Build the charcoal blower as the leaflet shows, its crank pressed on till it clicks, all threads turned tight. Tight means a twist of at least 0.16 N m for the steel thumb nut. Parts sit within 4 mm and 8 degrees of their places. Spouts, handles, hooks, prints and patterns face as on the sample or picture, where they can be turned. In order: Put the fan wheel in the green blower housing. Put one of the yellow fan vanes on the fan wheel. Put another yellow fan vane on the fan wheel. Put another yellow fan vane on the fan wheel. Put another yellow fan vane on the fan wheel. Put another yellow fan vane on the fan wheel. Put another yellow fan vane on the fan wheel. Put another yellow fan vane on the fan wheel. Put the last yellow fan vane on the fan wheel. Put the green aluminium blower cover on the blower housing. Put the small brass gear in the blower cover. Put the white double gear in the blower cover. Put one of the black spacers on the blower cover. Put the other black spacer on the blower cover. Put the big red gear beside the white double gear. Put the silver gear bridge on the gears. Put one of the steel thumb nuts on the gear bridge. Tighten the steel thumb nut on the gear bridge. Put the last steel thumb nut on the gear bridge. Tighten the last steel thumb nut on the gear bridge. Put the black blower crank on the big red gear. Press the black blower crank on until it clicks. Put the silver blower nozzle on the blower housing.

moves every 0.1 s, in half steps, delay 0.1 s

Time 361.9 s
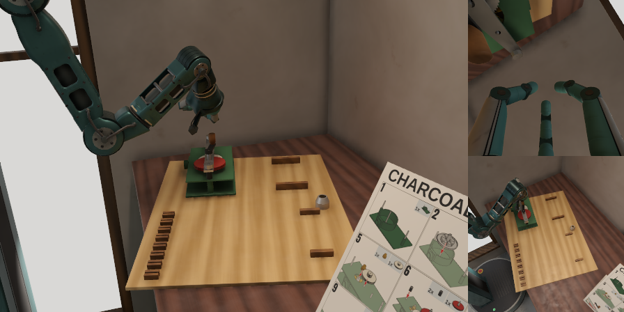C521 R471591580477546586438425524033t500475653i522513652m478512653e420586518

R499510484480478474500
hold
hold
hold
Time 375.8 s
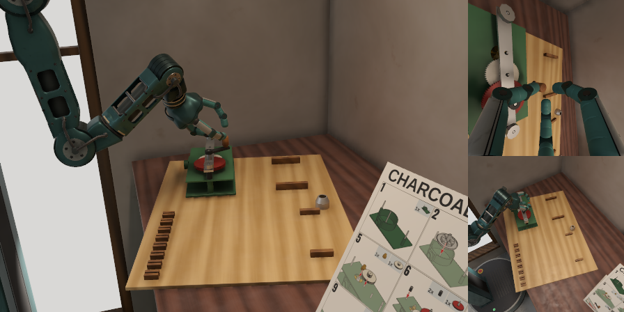C521 R485601555568566533572452450026t500478652i519511652m482510652e405590513

R507498503520542544500
R507498503516544546500
R507496503512546547500
R507496505508546546500
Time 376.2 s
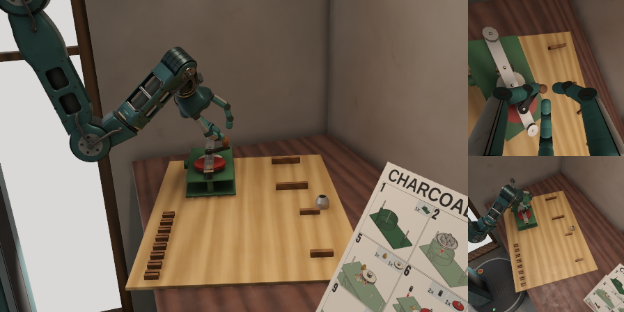C521 R486601556553581525562483424026t500478652i519511652m482510652e414588515

R507498505504548545500
R507498505500548543500
R507496503499550540500
R507496503497548538500
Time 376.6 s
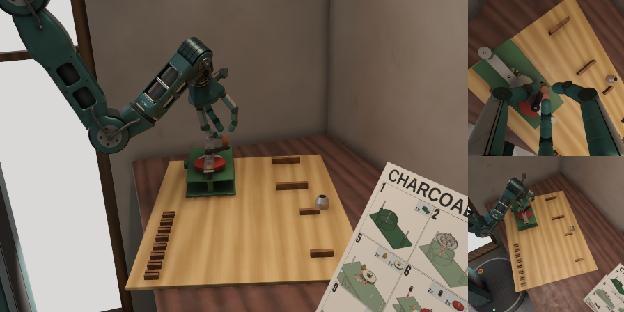C521 R487600557527595512531503405026t500478652i519511652m482510652e426583519

R507498503493546535500
R506500503493538529500
R504500503494530521500
R502498502495522513500
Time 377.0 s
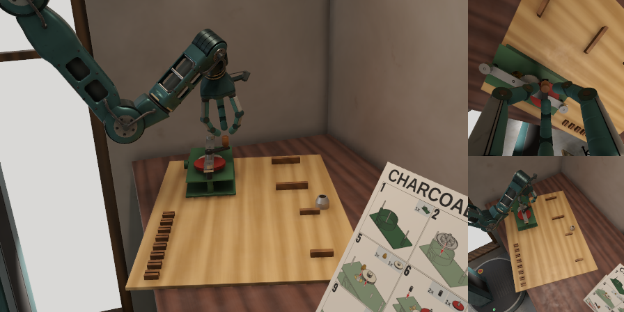C521 R488600557506600503500503400026t500478652i519511652m482510652e433580522

R502498500496514509500
R502500500499506504500
hold
hold
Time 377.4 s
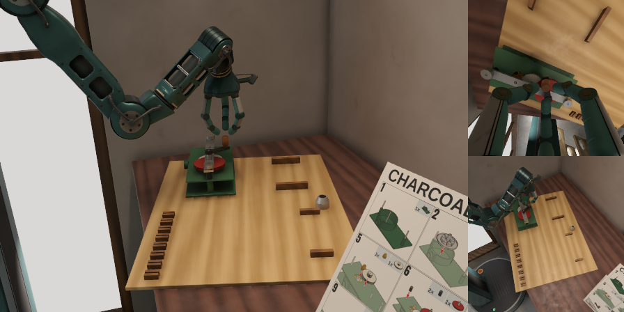C521 R488600557500600500491500400026t500478652i519511652m482510652e434579522

hold
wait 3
R500502500
hold
hold
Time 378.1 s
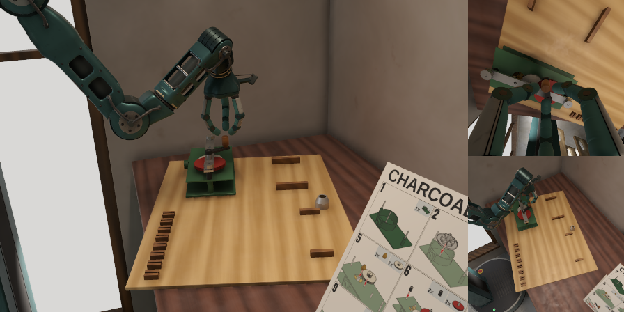C521 R488600557500600501491501400026t500478652i519511652m482510652e434579522

hold
R500506500
R500512500
R500522498
R500526498
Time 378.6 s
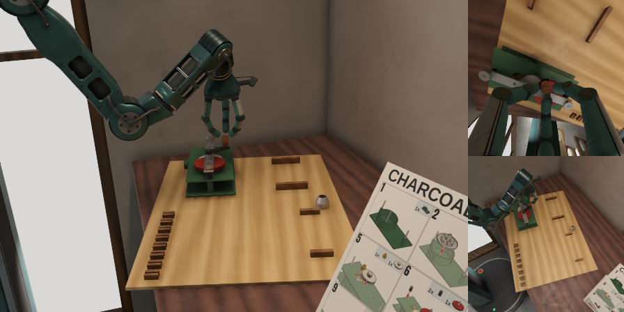C521 R488602557500600501491501400026t500478652i519511652m482510652e433579522

R500524500500502502500
R500516500
R500508498500504500500
R503502493500508498500
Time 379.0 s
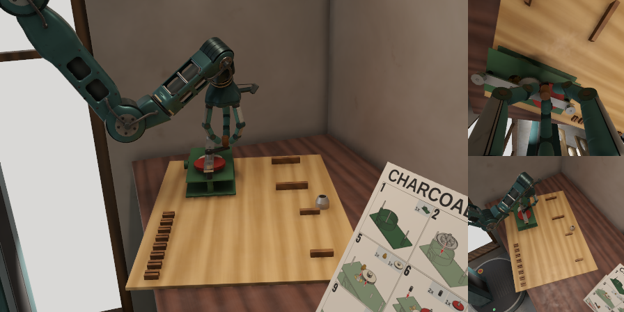C521 R488607557500600500489500401026t500478652i519511652m482510652e432580522

R506500489500512500500
R507500483500516500500
R506500479500520500500
R505500474500524500500
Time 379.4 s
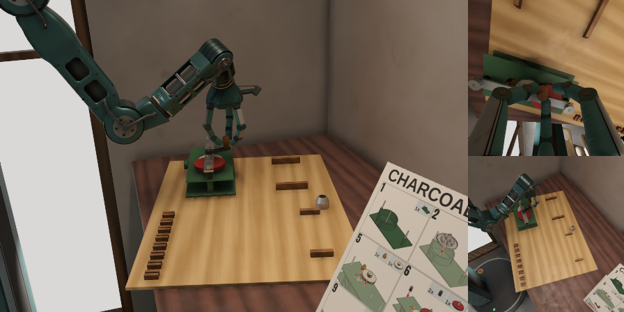C521 R490607554500600501478501402026t500478652i519511652m482510652e431581520

R503500472498526500500
R499500471498526500500
R497498473500526500500
R495500475500526500500
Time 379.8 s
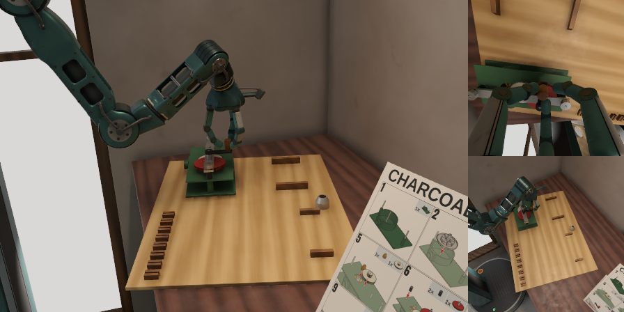C521 R490606548500600500460500408026t500478652i519511652m482510652e428583518

R491500474500526500500
R488500475500524500500
R486500477500524500500
R484500479500522500500
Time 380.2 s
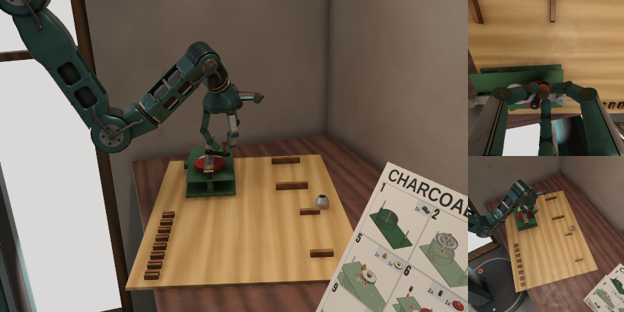C521 R488606543500600501444500417026t500478652i519511652m482510652e424585516

R479500480498522500500
R479500482498522500500
R476500485500522500500
R476500489500520500500
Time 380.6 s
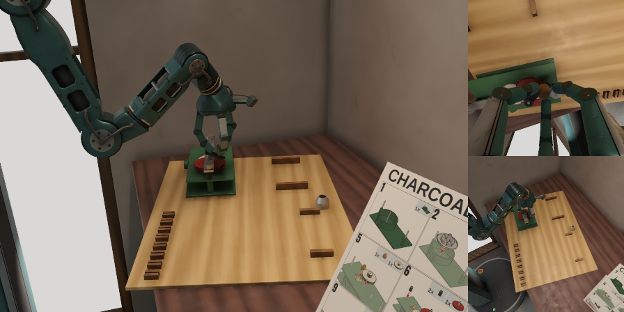C521 R483606539500600500432500427026t500478652i519511652m482510652e418587515

R475500491500518500500
R475500493500518500500
R476500496500516500500
R480500498500512500500
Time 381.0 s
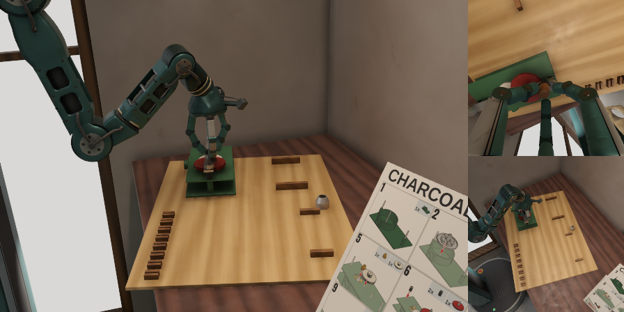C521 R478606537500600501423501437026t500478652i519511652m482510652e413588514

R486500499500508500500
R490500500500506502500
R494500501
hold
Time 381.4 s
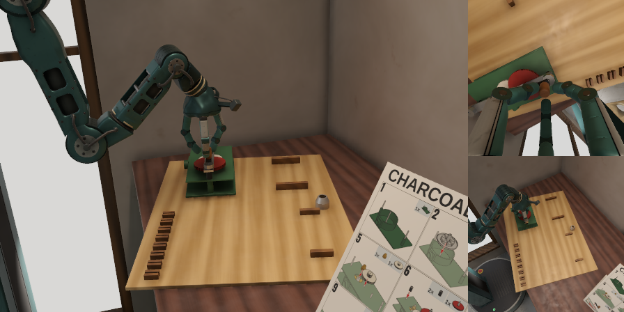C521 R476606537500600500420500440026t500478652i519511652m482510652e411589514

hold
hold
R500494500t500494500i505503500m494503500
R500488500t500491500i508505500m491505500
R502478500500500498500
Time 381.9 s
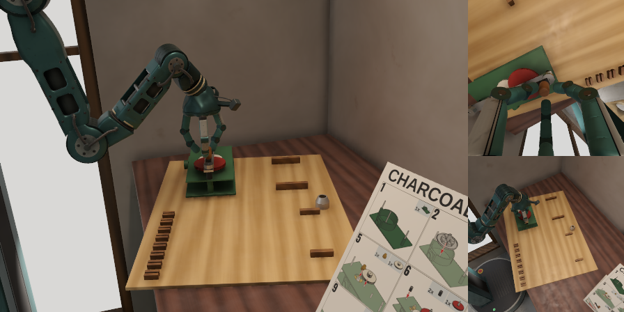C521 R476605537500600500420500440036t500473652i522513652m478513652e411589514

R504470499
R516468493501504494500
R529472487504506489500
R546486482508508481500
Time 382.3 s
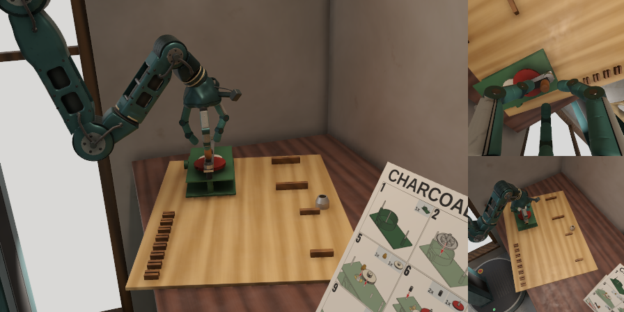C521 R479599536504600502419505442045t500469652i527515652m473516652e415588514

R561500477511512476500
R577518472514514468500
R587532467515514462500
R594540465518514461500
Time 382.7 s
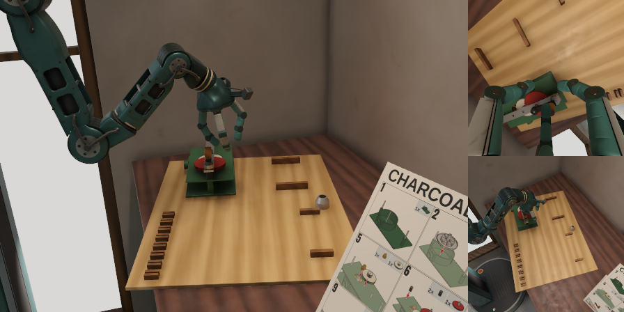C521 R492601532522597509417524450045t500469652i527515652m473516652e413588512

R598544463520514459500
R598544463520512459500
R596546463520510459500
R588540466517510463500
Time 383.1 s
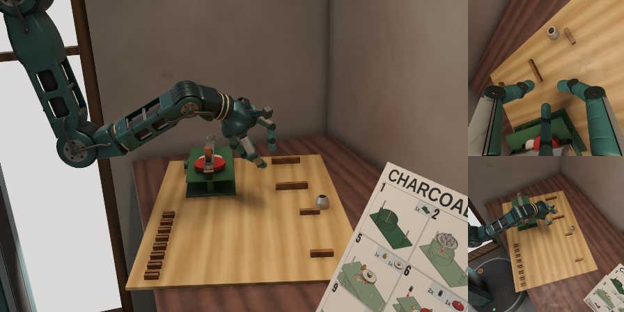C521 R513609525549585518424552462045t500469652i527515652m473516652e409589509

R579536470516508466500
R570534472514506470500
R562530475513506474500
R555528478510506478500
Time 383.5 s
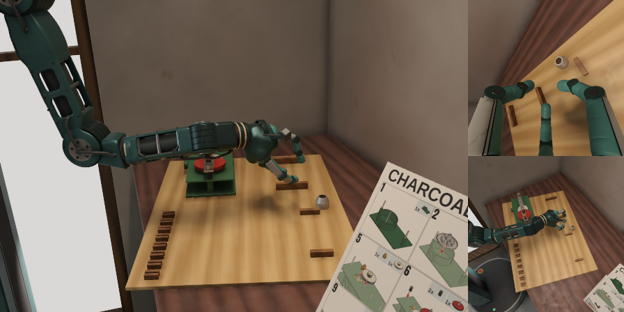C521 R530616519568570524436572473045t500469652i527515652m473516652e413588507

R555524480510504478500
R555522480510504478500
R552520481510504479500
R539516485507504483500
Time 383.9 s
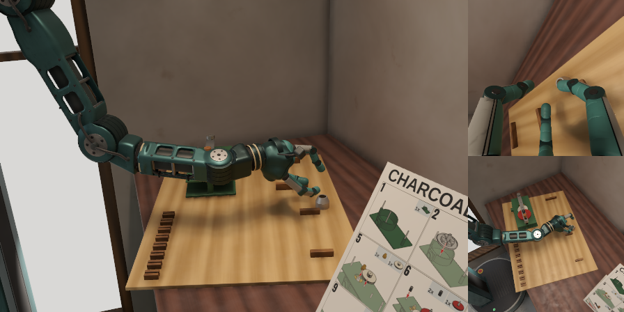C521 R542621515578556527447583481045t500469652i527515652m473516652e423585505

R527510489504502489500
R511504494503502494500
hold
R498500502500500500500
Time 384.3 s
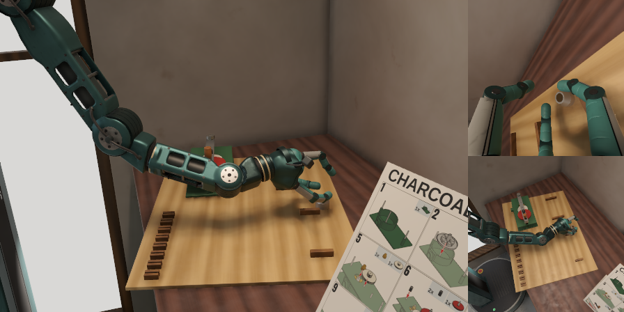C521 R546623512582550528453587484045t500469652i527515652m473516652e432581503

hold
R500502500
R500504500
R500510498
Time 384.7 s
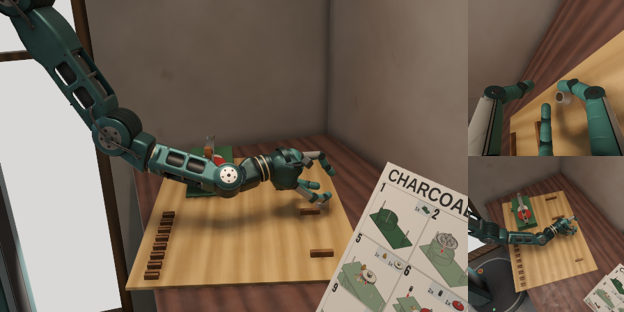C521 R546623513582550528453587484045t500469652i527515652m473516652e432581503

R500518500
R500524498
R500528500
R500528500
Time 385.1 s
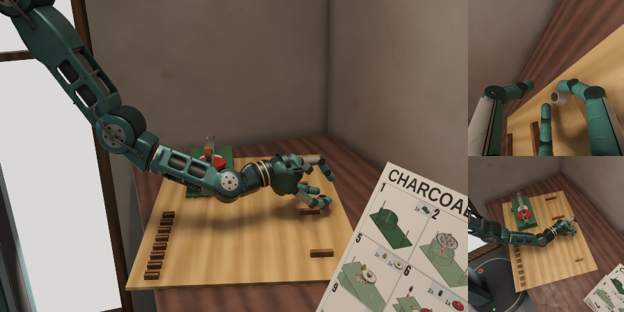C521 R546628512582550528453587484045t500469652i527515652m473516652e436579502

R500520500
R500512500
hold
R500502500
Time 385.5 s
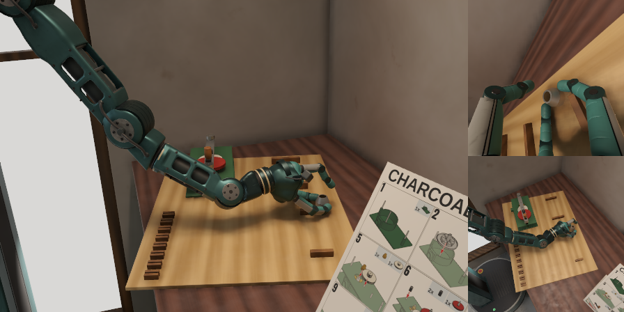C521 R546631512582550528453587484045t500469652i527515652m473516652e439577502

hold
hold
Rt500506500i494496500m507496500
hold
Ri493496500
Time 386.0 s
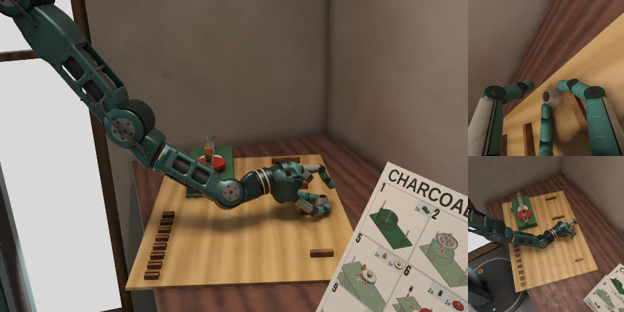C521 R546631512582550528453587484040t500472652i525514653m476514652e440576502

Ri490494499
Rm504497499
Ri488493497m506496499
Ri487493495m509495498
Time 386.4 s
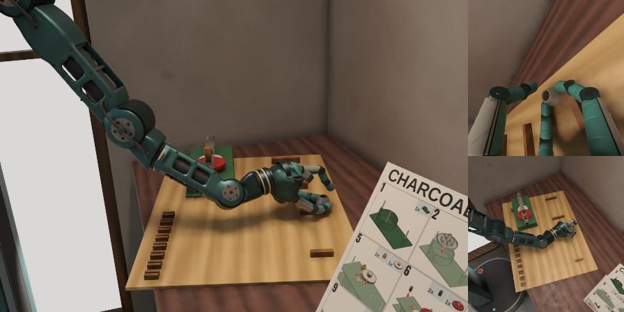C521 R546631512582550528453587484035t500475652i522513654m477513653e440576502

Ri487493494m511494497
Ri489494495m513492495
Ri491495495m514492494
hold
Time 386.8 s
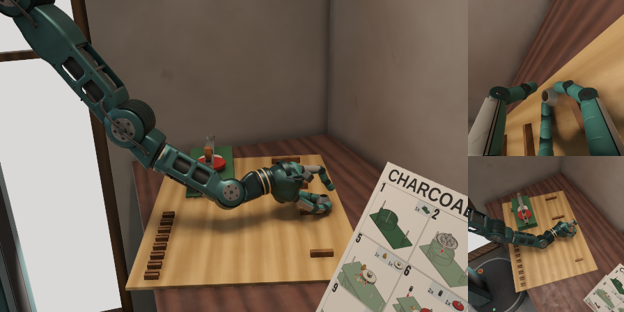C521 R547631512582550528453587484034t500475652i521512654m477513654e440576501

hold
R498500502
hold
R498496500
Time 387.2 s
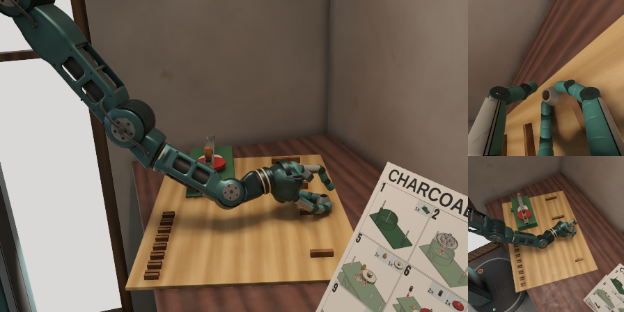C521 R546631512582550528453587484034t500475652i523513653m479512653e439577502

R498492500
R498486500
R500482500
R502482500
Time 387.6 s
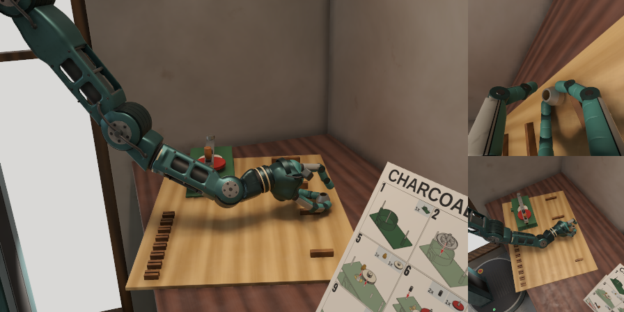C521 R546630512582550528452586484034t500475652i523513653m479512653e437578502

R500488500
hold
hold
hold
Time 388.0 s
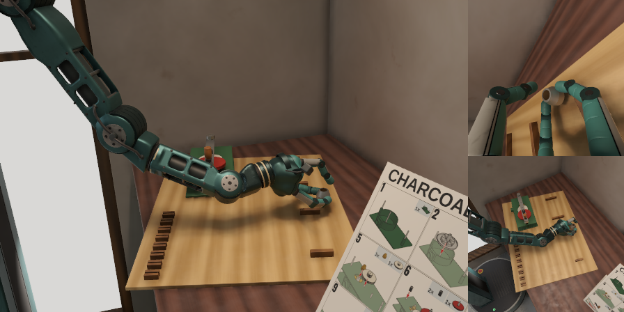C521 R546627512582550528452587484034t500475652i523513653m479512653e434580502

R500492500
R500484500
R500474500
R500462500
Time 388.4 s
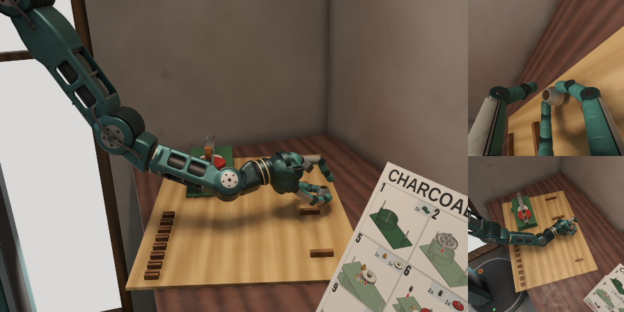C521 R546625512582550528452586484034t500475652i523513653m479512653e433580503

R498448502
R493438505
R484430511498498498500
R472426517497496495500
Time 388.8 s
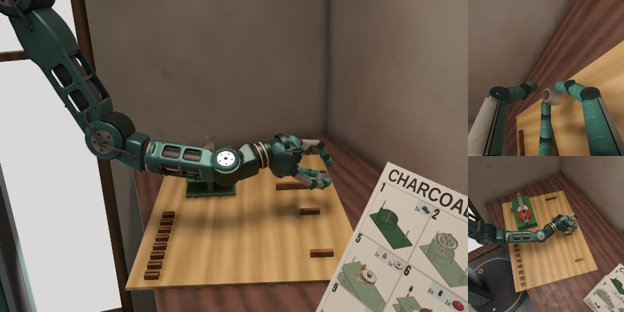C521 R545612513582550528453587483034t500475652i523513653m479512653e425584504

R457428524493494495500
R445430532487492492500
R433434540479486490500
R424436547471478491500
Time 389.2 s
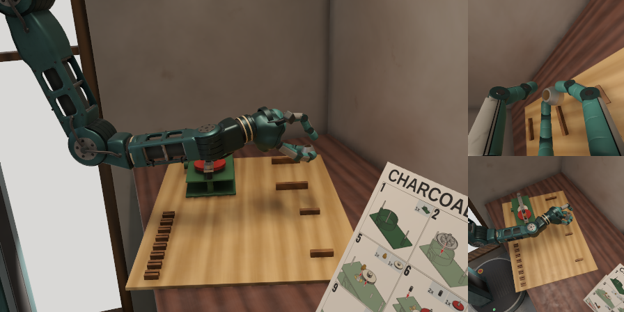C521 R536599519583548528458587475034t500475652i523513653m479512653e417587506

R422444548465470491500
R422450548457466490500
R424460547453462489500
R426466545451458489500
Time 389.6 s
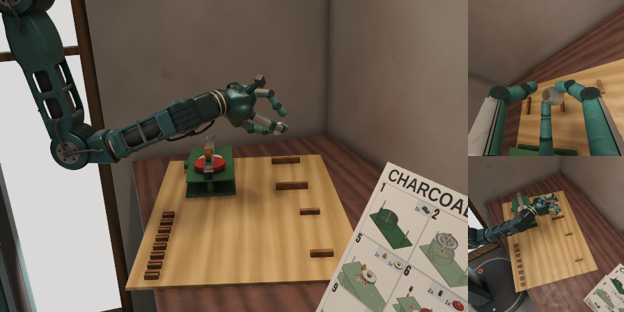C521 R517587530579552532474576440034t500475652i523513653m479512653e404590508

R426474545449454488500
R426484545450452487500
R426494545454452487500
R428500546456450486500
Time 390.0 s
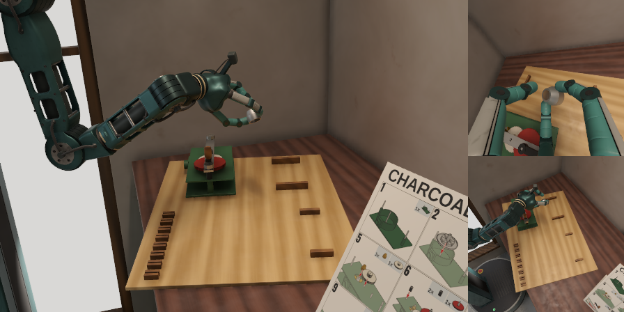C521 R504583538574557536500554416034t500475652i523513653m479512653e403590508

R428508546454448483500
R431518544456448484500
R431528544459448482500
R431534544461446481500
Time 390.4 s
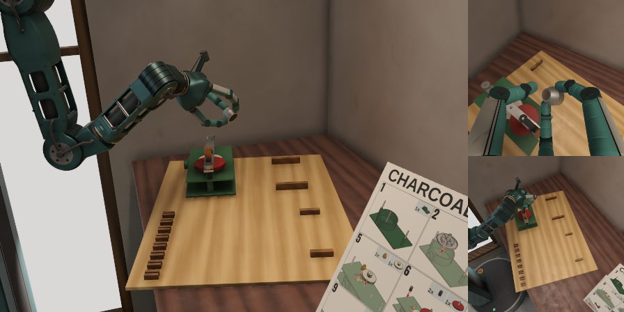C521 R488586547567561542536523410034t500475652i523513653m479512653e401590509

R431540542463446481500
R433546542465446481500
R433554542467446482500
R433560542467448482500
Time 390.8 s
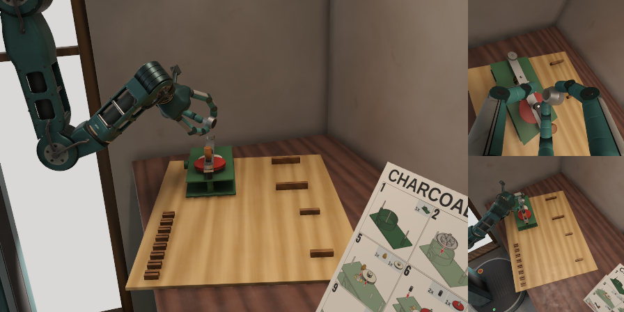C521 R472596558557565551572489432034t500475652i523513653m479512653e395591509

R433566540468452486500
R433568540469456492500
R435572541472462499500
R440574540473468503500
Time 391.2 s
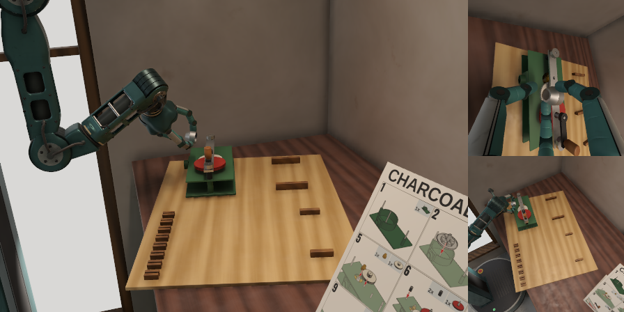C521 R459609565547571552587472459034t500475652i523513653m479512653e391591509

R449570533475478505500
R458564527479484506500
R470552519487490506500
R481540513491494504500
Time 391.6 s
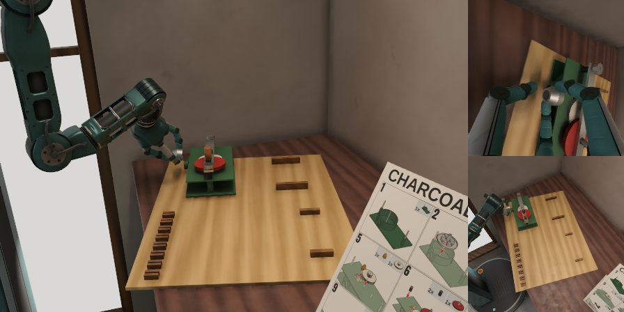C521 R449624572537581546593470478034t500475652i523513653m479512653e390591508

R491526504
R498516502
hold
hold
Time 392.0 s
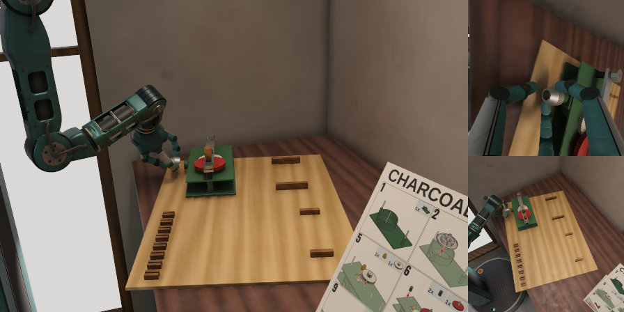C521 R447629573535582544593471480034t500475652i523513653m479512653e390591508

hold
R502502500
R506504499
R511504498
R513504498500498500500
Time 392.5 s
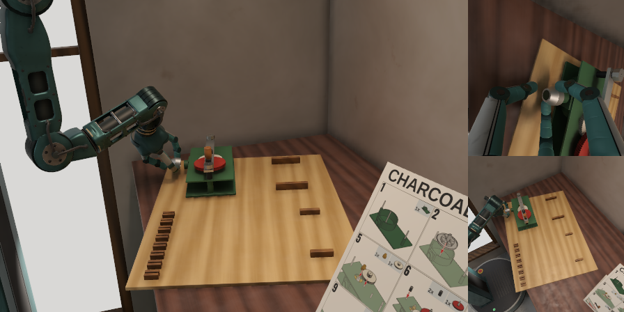C521 R448630573535582544594471480034t500475652i523513653m479512653e391591508

R510504500
R508502500
R506502501
R504502501
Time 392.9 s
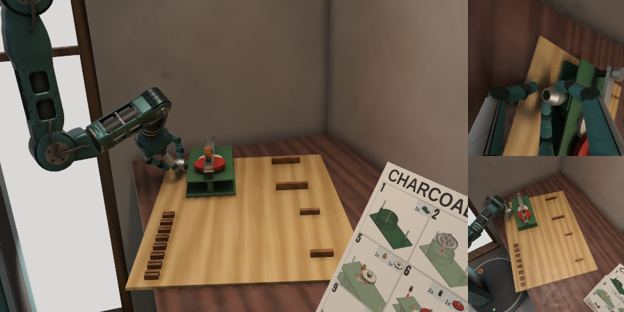C521 R450630573535582545594471481034t500475652i523513653m479512653e392591509

R502502500
R502504500500502498500
R502504500499502494500
R502506498500500488500
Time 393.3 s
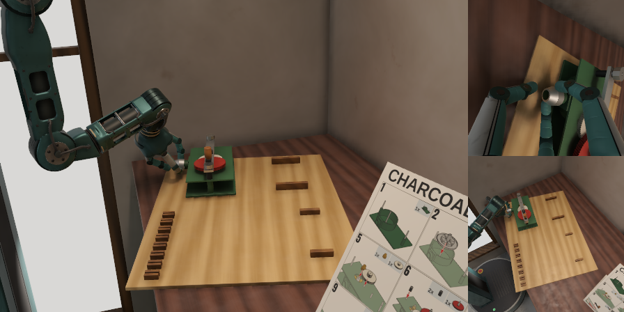C521 R450631573536582545593470480033t500475652i523513653m479512653e392591509

R500506498501500484500
R500506498501500482500
R502506500499500484500
R504504499500500488500
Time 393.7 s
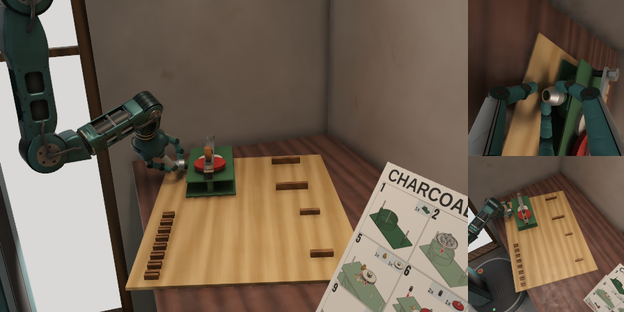C521 R451631573546577545589458481033t500475652i523513653m480512653e387591505

hold
R506502499502502498500
R506504499512502500500
R506504499528500501500
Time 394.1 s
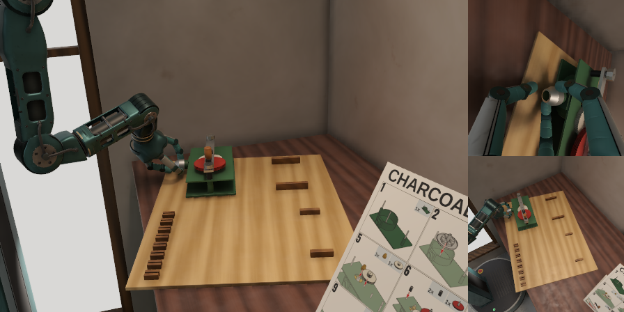C521 R451632573548574546587456480033t500475652i523513653m480512653e386590504

R507506497546500503500
R505506497558500503500
R503504496553502502500
R503502496538502501500
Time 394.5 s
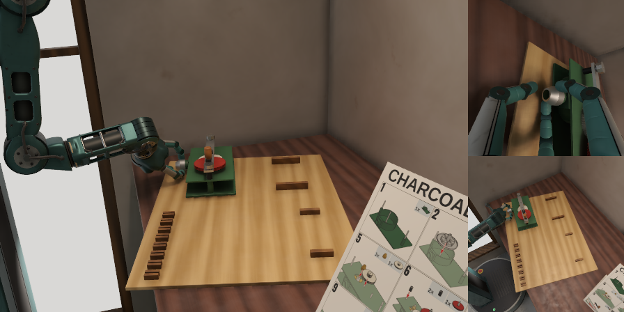C521 R451632573547556568588466467033t500475652i524514653m480511653e379590503

R502500498510500500500
R504502503484500499500i494497498m499500500
R503500505464500499500i491495497
R504496503449500499500i488493495
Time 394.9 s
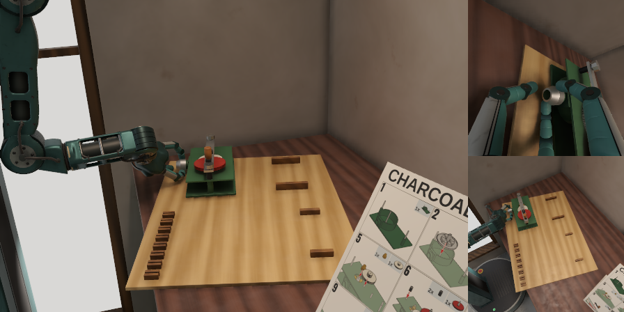C521 R452632573548554569588466466034t500475652i524514653m479512653e378589504

R504496503443500500500i486492494
R504498503441502499500i486492494
R504500503441502499500
R504500501443502500500
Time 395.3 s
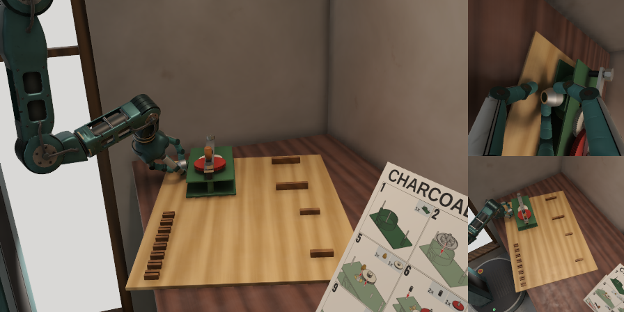C521 R452631573549578539587453485034t500475652i519511651m475515654e389591506

R502500500451502501500
R500502498463502501500
R500504498477500502500
R501506496
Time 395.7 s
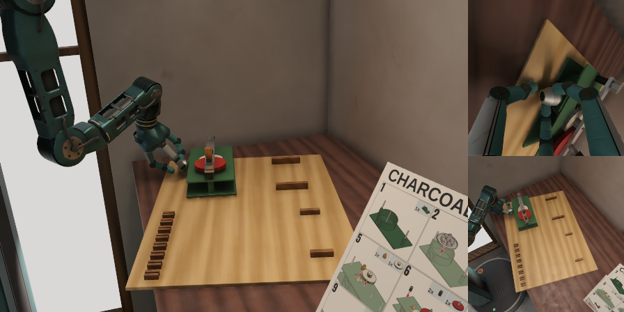C521 R452631573550585518586450497033t500475652i518510650m474515655e397591514

hold
hold
R502502498514504503500
R506498499530506504500
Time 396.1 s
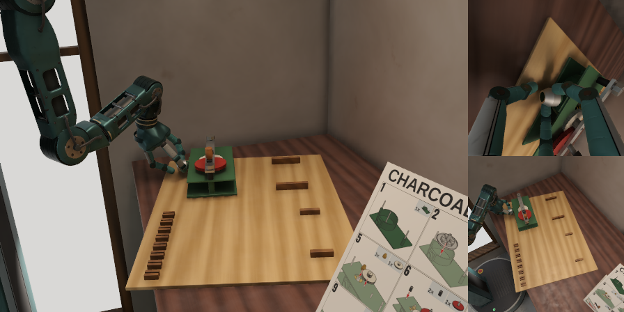C521 R453631573550585519587450495033t500475652i517510650m473515655e397591514

R505500497546504504500
R503502494557500502500
R501502492563500502500
R501504492565500502500
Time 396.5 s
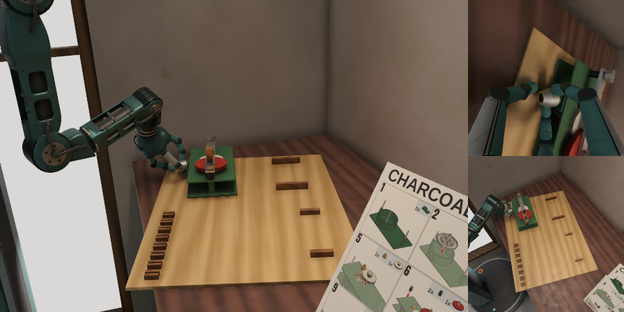C521 R453630573548573548587458476033t500475652i516509650m473516655e386591505

R503504494565500502500
R503504494563500502500
R503502494551502501500
R503502494536502501500
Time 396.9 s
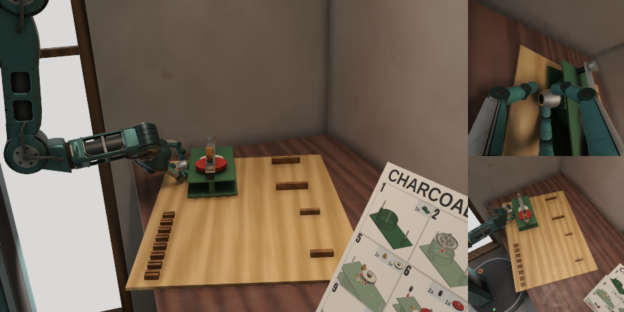C521 R453630573548547574588472461033t500475652i516509651m473516655e379590505

R500502498508500501500i506504502
R501502504482500501500i511506504m504497499
R501502508459500501500i514508505
R501498508445500498500i512507504
